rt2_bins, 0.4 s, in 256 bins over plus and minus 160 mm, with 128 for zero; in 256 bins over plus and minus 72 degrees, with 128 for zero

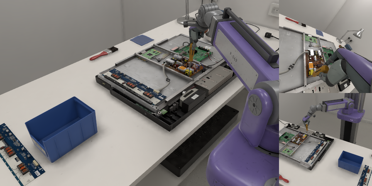R 565 -339 1049, 1 1 -100, 76 -65 0, 2, tips 16 30 122, 16 62 122, 7 32 70, -8 29 64, -17 31 57. Camera -45 626 1596, 57 -56 -59, -71 -70 -2

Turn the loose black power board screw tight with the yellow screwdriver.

0 129 128 128 129 128 58 255 128 128 128 128 128 128 128 128 128 128 128 128 128 128 128
